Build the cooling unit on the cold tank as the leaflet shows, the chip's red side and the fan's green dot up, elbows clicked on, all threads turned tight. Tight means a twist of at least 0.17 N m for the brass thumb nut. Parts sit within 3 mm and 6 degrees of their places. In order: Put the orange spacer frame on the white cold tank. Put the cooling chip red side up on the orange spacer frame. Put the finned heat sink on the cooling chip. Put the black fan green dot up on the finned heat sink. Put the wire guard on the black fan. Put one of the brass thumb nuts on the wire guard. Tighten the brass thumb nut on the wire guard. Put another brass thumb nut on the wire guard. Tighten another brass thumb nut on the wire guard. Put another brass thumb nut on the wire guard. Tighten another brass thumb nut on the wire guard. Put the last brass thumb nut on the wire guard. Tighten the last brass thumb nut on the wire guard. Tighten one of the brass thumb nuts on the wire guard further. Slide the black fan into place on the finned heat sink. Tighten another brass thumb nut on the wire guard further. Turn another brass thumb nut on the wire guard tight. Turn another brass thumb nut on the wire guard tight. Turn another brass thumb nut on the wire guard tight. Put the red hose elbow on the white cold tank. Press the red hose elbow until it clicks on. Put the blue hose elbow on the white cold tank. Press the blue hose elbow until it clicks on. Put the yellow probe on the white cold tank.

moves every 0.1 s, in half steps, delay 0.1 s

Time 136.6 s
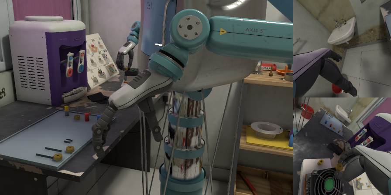C518 R473579629499600500435499424026t515526624i524567625m506567625e528508596 L495560373500600500590500543096t515512623i521394624m504394625e590511377

R500500500501388497500
R500500500501386497500
R502500499502386499500
R504500500502388499500
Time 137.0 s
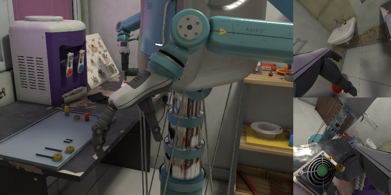C518 R473579629499600500512500401026t515526624i524567625m506567625e509504604 L495560373500600500590500543096t515512623i521394624m504394625e590511377

R502500499502398499500
R500500500501416497500
R500500500499444498500
R502500499500474500500
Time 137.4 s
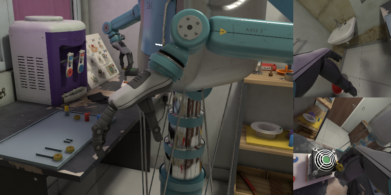C518 R473579629500600500573500431026t515526624i524567625m506567625e502500606 L495560373500600500590500543096t515512623i521394624m504394625e590511377

hold
hold
hold
R497500499500504500500t500504500i500495500m500495500
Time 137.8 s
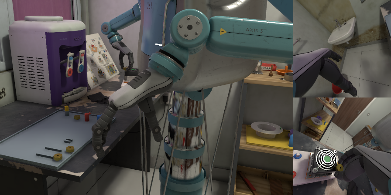C518 R474579628500600500577500436026t515526624i524567625m506567625e503499607 L495560373500600500590500543096t515512623i521394624m504394625e590511377

R496500498500506500500
R498500497500508500500t500504500i500495500m500495500
R499500498500514500500t499500500i500499500m500499500
R499500498500530500500t500505499i499497499m500498499
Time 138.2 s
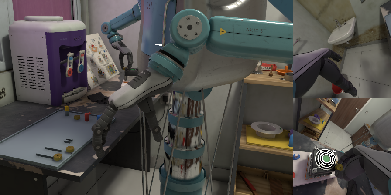C518 R473579628500600500574500432020t515528624i524563626m506563626e502499606 L495560373500600500590500543096t515512623i521394624m504394625e590511377

R497500499500550500500t501510497i499495498m500496498
R498500501500574500500t501513497i499494498m500495498e511510495
R498500501500592500500t501508498i499496499m500497499
R500500500500602500500t501508498i499495499m500497499
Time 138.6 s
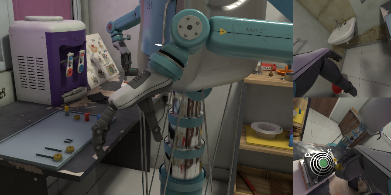C518 R473579628501600500538500407017t515530624i524563625m506562625e504502606 L495560373500600500590500543096t515512623i521394624m504394625e590512377

R500502500501604502500t502509498i499494499m500496499
R501502502501606502500t502511497i499493498
R501500502500606500500t502512497m499496498
R501502502500606500500t502513497e590518459
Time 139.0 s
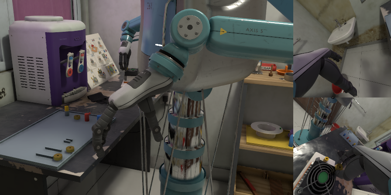C518 R473579629500600500462500408017t515529624i524562625m507561625e516506602 L495560373500600500590500543096t515512623i521394624m504394625e590512377

R501502502500606500500
R500500500500606500500
R502502499501606502500
R502502499501606502500e567534419
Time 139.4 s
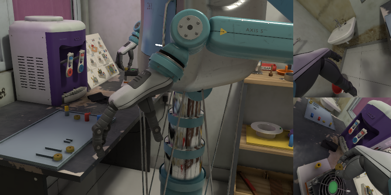C518 R473579629501600500408501462017t515530624i524562625m506561624e534510591 L495560373500600500590500543096t515512623i521394624m504394625e590512377

R502502499500606500500
R500502500500604500500e536532426
R500502500501600502500
R500502500499600503500e489566417
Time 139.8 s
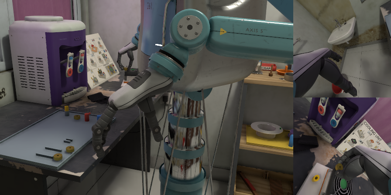C518 R474579629501600500407501537017t514530624i524563625m506561625e546516576 L495560373500600500590500543096t515512623i521394624m504394625e590511377

R502502499498602501500e473564430
R501502497499604498500e469546458
R499502498501606497500e462536484
R500502500502608499500e436550483
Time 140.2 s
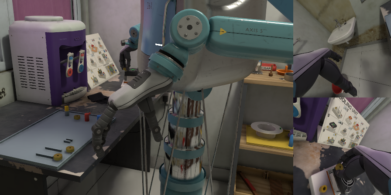C518 R474579628500600499457501590017t514530624i524563625m506562625e543527562 L495560373500600500590500543096t515512623i521394624m504394625e590511377

R500502500502608499500t504512497i498492498
R500500500499608498500
R500502500499608498500
R497502499499608498500
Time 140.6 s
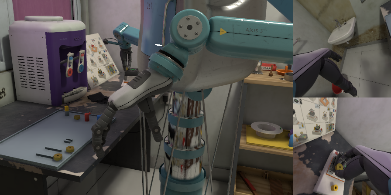C518 R474579628499600500534500594017t515530624i524562626m506561625e525539558 L495560373500600500590500543096t515512623i521394624m504394625e590512377

R497500499499608498500
R497500499499596498500
R497500499498578497500e399496511
R499500498498548497500
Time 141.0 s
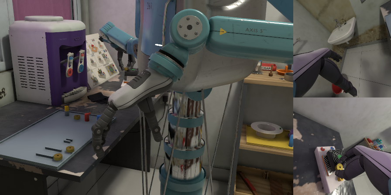C518 R474579628499600501588500548017t515530624i524562626m506561624e500543559 L495560373500600500590500543096t515512623i521394624m504394625e590512377

R499500498497520499500
Re487498498
hold
hold
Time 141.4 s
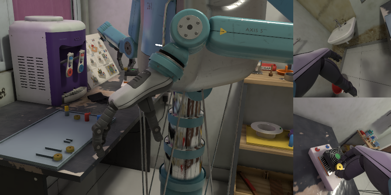C518 R474579628500600500594500534017t515530624i524563626m506561624e491542559 L495560373500600500590500543096t515512623i521394624m504394625e590512377

R500500500500498500500t502511496m501497499
R500500500500494500500t501505499i499497499m500499500e495502491
R500500500500486500500t500499500i500501500m499500500e496504482
R500500500500474500500m499501500
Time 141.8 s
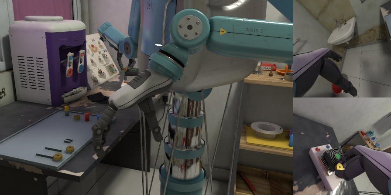C518 R474579628500600500593500537018t515529624i524563626m506561625e490542558 L495560373500600500590500543096t515512623i521394624m504394625e590512377

R501502502500450500500t500498500i500501500m500502500
R501502502500424500500t500498500i500502500m500503500
R503500501500406500500t500497500i500503500m500503500e614502483
R503500501500396500500
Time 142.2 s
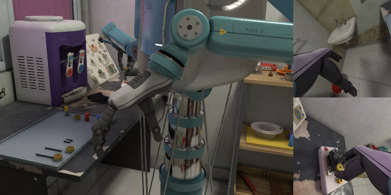C518 R474579628500600500568500573023t516527624i524565626m505564625e499544554 L495560373500600500590500543096t515512623i521394624m504394625e590511377

R501500502500392500500t500499500i500502500m501502500e636474503
R499500503501392502500m501502500e650444534
R500500500498390501500t500501500e646420553
R502500499497390502500
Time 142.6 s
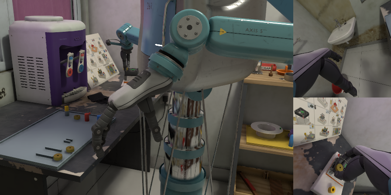C518 R474579629501600501496499600026t515526624i524568626m506566625e528538556 L495560373500600500590500543096t515512623i521394624m504394625e590512377

R500500500497388502500
R499500503499390503500i500499499e570390583
R499500503499404503500
R500500504499420503500e514398590
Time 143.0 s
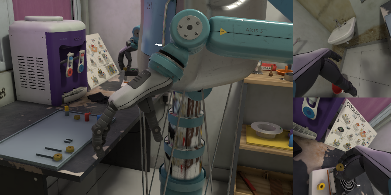C518 R474580628501600500425500566026t516526624i524567625m506567625e549517570 L495560373500600500590500543096t515512623i521394624m504394625e590511377

R500500504498426501500e493418577
R500498504500430500500e479470546
R499498503500430500500e469524514
R497500499498426501500e459552502
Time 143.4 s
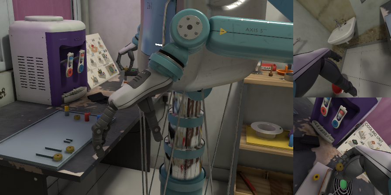C518 R474580629501600500402501518025t516526624i524567625m506567625e549502585 L495560373500600500590500543096t515512623i521394624m504394625e590511377

R497500499498414501500e442544520
R497500499500400500500
R497498499500390500500
R497498499500388500500
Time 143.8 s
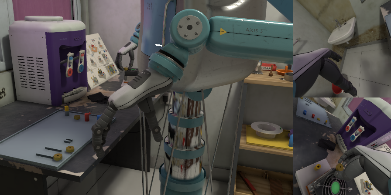C518 R474580629500600500412500453025t516526624i524567625m506567625e537510590 L495560373500600500590500543096t515512623i521394624m504394625e590512377

R497500499502388499500
R500500500502388499500
R500500500501386497500
R500500500501386497500t499500500
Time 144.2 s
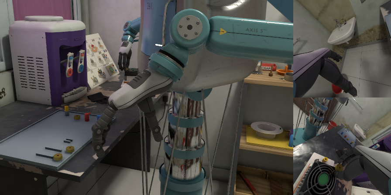C518 R473579628499600500475499403026t516526625i524567625m506567625e518506601 L495560373500600500590500543096t515512623i521394624m504394625e590512377

R500500500502388499500
R503500501503388498500
R503500501502400499500
R502500499501420497500
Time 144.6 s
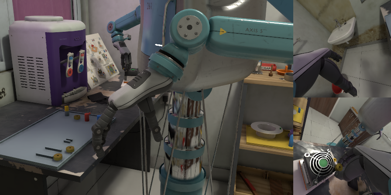C518 R473579628500600500554500416026t515526625i524567625m506567625e504502605 L495560373500600500590500543096t515512623i521394624m504394625e590512377

R500500500500450500500e493484507
R500500500500480500500
hold
hold
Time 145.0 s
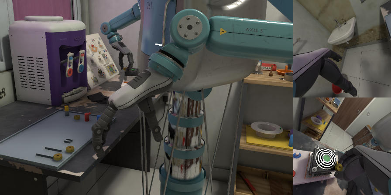C518 R473579628500600500577500436026t515526625i524567625m506567625e502499607 L495560373500600500590500543096t515512623i521394624m504394625e590511377

R500500500500504500500t500502500
R500500500500506500500t500506500i500496501m500496501
R500500500500508500500
R500500500500514500500t500501500i500495500m500495500
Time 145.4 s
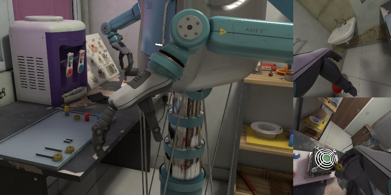C518 R473579628500600500575500434022t515528625i524565626m506565625e502499607 L495560373500600500590500543096t515512623i521394624m504394625e590511377

R500500500500530500500t500503499i500498499m500499499
R500502500500550500500t501508497i499496498m500498498
R498502501500572500500t502514496i499495498m500496498
R501500502500592500500t503512497m500497499
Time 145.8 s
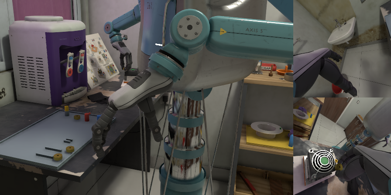C518 R473579628500600500553500415018t514530624i524564625m506562624e503501606 L495560373500600500590500543096t515512623i521394624m504394625e590511377

R501500502500602500500t503512497i499494498m500497499
R503500501500606500500t504512497e562514485
R503500501500608500500
R503500501500608500500
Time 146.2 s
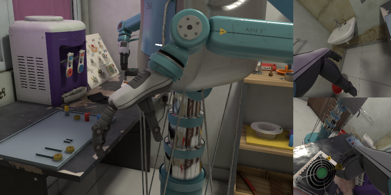C518 R473579629500600500481500402016t513531624i524563625m506561624e511504603 L495560373500600500590500543096t515512623i521394624m504394625e590511377

R502500499500606500500
R503500498500606500500
R503500498500608500500
R503500498501608502500e582530423
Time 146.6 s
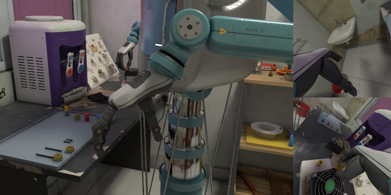C518 R473580629501600500417501444016t513531624i524563625m506561624e529509595 L495560373500600500590500543096t515512623i521394624m504394625e590512377

R503500498501608502500
R501500497501606502500e559524424
R501500497500602500500
R500500496501600502500t506512497i498493499m500497499e519544425
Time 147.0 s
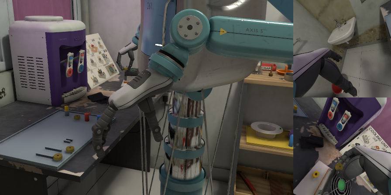C518 R474579629501600500402501519016t513532624i524564625m506561624e545514580 L495560373500600500590500543096t515512623i521394624m504394625e590512377

R498500497501600502500
R500500496502602499500e474566427
R498500497502604499500e469548453
R498502497502606499500e461538479
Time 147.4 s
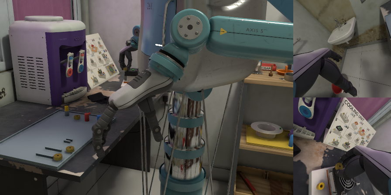C518 R475579629501600499441501580016t515532624i524565626m506561624e545525564 L495560373500600500590500543096t515512623i521394624m504394625e590512377

R497500499503606501500e436550481
R497500499503606501500
R496500500502608499500
R496500500501608497500e377546496
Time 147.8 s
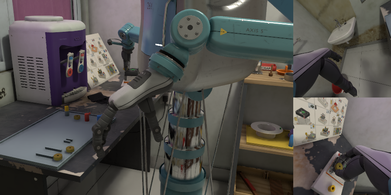C518 R475580628499600499514501599016t515531624i524564626m506560624e532535559 L495560373500600500590500543096t515512623i521394624m504394625e590511377

R497498502501608497500
R497498502501608497500
R497498502501596497500
R498498501502578499500e395498506
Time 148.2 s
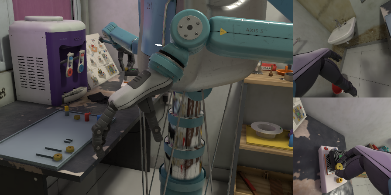C518 R474580628499600499580501560016t515531624i524564626m506560624e506542559 L495560373500600500590500543096t515512623i521394624m504394625e590511377

R499498503502548499500
R499498503501520497500e464498499
hold
hold
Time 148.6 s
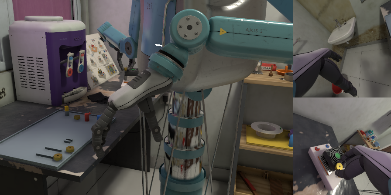C518 R474580627500600500594500534016t515531624i524564626m506560624e491542559 L495560373500600500590500543096t515512623i521394624m504394625e590512377

R500498504502498499500t503511497
R501498506500494500500t501505499i500497499m500499500e494500494
R501498506500486500500t500499500i500501500m500501500e495502484
R501500506503474501500
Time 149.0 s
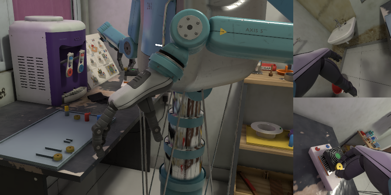C518 R474580628500600499593500537017t515530625i524564626m506560624e490542559 L495560373500600500590500543096t515512623i521394624m504394625e590512377

R501500506503448501500t501499500i500502500m500502500
R500498504500424500500t501499500i500503500m500502500
R502498503500404500500t501498500i500504500m500503500e613502484
R501500502500394500500t500499499
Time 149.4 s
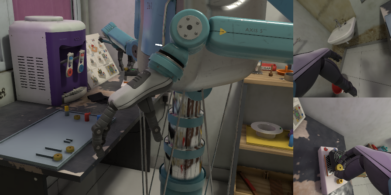C518 R474579629500600500569500572023t516527625i524567626m506563624e499544554 L495560373500600500590500543096t515512623i521394624m504394625e590511377

R503500501500392500500e631476499
R501498502501394502500e641452526
R501498502501396502500e644424550
R500500500498396501500t499501500
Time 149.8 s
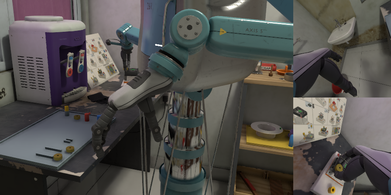C518 R474579629501600501498499600027t516525624i524569626m506565624e526539555 L495560373500600500590500543096t515512623i521394624m504394625e590512377

R500502500498394501500
R497500499498390501500e573396577
R498498501498398501500i500499499m500501500
R501498502499414503500i500499500m500502501
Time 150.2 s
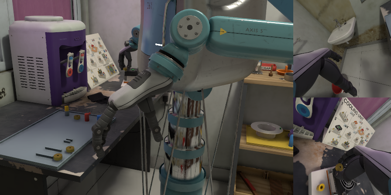C518 R474580629501600500428501570026t515526624i524569626m506565624e547519569 L495560373500600500590500543096t515512623i521394624m504394625e590511377

R501498502499424503500i500499500e499408583
R502498503498428501500i500499500e483456553
R499498503500430500500e472514520
R496498500500428500500e462548503
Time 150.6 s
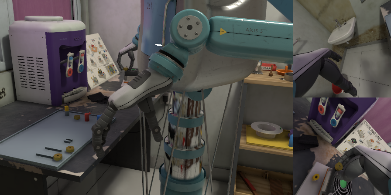C518 R474579630501600500402501521026t515526624i524568625m506567625e549502585 L495560373500600500590500543096t515512623i521394624m504394625e590511377

R496500498498420501500e446550512
R497500499498404501500
R497500499500392500500
R497498499502388499500
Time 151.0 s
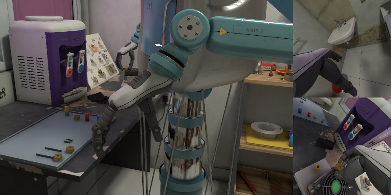C518 R473579629500600500409500459026t515526624i524567625m506567625e538510589 L495560373500600500590500543096t515512623i521394624m504394625e590512377

R499500498500388500500
R499500498500386500500
R500500500502386499500
R500500500502388496500m500501500
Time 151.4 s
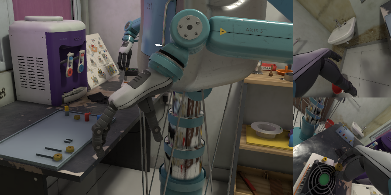C518 R473579629499600500469499405026t515526624i524567625m506567625e518506601 L495560373500600500590500543096t515512623i521394624m504394625e590511377

R502500499501388497500
R502500499502388499500
R503500501502396499500
R502500499501414497500
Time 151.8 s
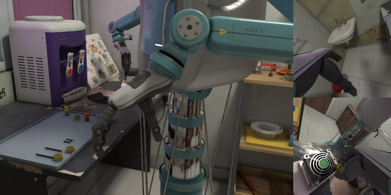C518 R473579629499600500549500413026t515526624i524567625m506568625e504502605 L495560373500600500590500543096t515512623i521394624m504394625e590512377

R502500499499440498500
R500500500500472500500
R500500500
hold
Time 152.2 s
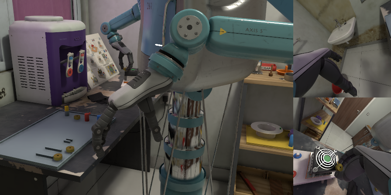C518 R473579629500600500577500436026t515526624i524567625m506568625e502499607 L495560373500600500590500543096t515512623i521394624m504394625e590512377

hold
R499500498500502500500t500504500i500495500m500495500
R498500497500504500500
R498500497500508500500t500504500i500495500m500495500
R499500498500516500500t501500500i500499500m501500500
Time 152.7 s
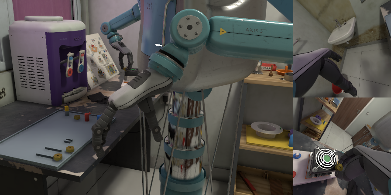C518 R473579628500600500576500435021t515528624i524565626m506564625e502499607 L495560373500600500590500543096t515512623i521394624m504394625e590512377

R500500500500532500500t500505499i499497499m500499499
R500500500500548500500t501510497i499495498m500497498e505506497
R500500500500572500500t501513496i499494498m499495498
R500500500500592500500i499494498
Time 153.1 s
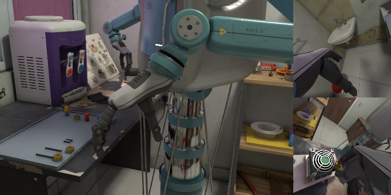C518 R473579628500600500559500419019t514529624i524564625m506562624e503501606 L495560373500600500590500543096t515512623i521394624m504394625e590512377

R500500500500602500500i499493498m500496499
R500500500501606502500t503512497
R500500500501606502500e577516476
R503500501498606501500
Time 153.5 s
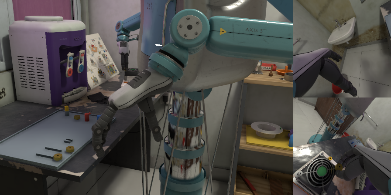C518 R473579628500600500491501400017t514530624i524563625m506561624e511505603 L495560373500600500590500543096t515512623i521394624m504394625e590512377

R503502501498608501500
R502502499500608500500
R502500499502608499500
R502500499501606502500
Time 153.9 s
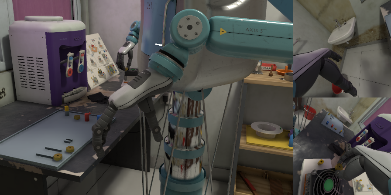C518 R473579629501600500423500436017t514530624i524563625m506561624e530509595 L495560373500600500590500543096t515512623i521394624m504394625e590511377

R502502499501606502500e568532420
R502502499500606500500
R502502499500604500500e542528427
R501502497503600501500
